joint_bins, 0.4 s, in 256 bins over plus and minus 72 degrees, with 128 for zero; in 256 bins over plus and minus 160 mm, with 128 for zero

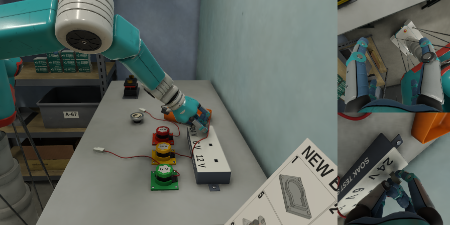R joints 97 61 -123 91 -136 40 -71, 628 -405 61, 66 -24 -72, 65 -30 70, 0, tips 0 24 80, 13 0 126, 0 -5 96, -10 0 124. L joints 145 48 -109 127 -44 58 -8, 277 87 254, 0 0 -100, 0 -100 0, 126, tips 0 73 123, 73 0 123, 0 -73 123, -73 0 123. Torso joints 401. Base. Camera 194 -931 441, 45 78 -44, 87 -49 1

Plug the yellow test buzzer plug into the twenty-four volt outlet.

127 128 128 128 127 128 129 0 128 128 128 128 128 128 128 128 128 128 128 128 128 128 128 128 128 128 128 255 128 128 128 128 128 128 128 128 128 128 128 128 128 128 128 128
